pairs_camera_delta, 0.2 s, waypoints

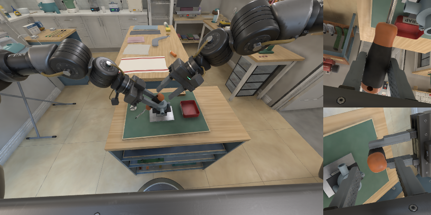R 16 -58 417, -66 51 55, -75 -40 -53, 52. L -28 -26 452, 75 40 52, -4 -76 65, 33. Base. Head -2 50. Camera 568, 0 -65 -76

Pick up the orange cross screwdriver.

R: position x=+2 y=+0 z=+0 rotation rx=+0.0 ry=-0.1 rz=+0.1 | L: position x=+2 y=+0 z=+0 rotation rx=+0.0 ry=-0.1 rz=+0.1 grip=-32 | base forward=+0 left=+0 turn_left=-0.1
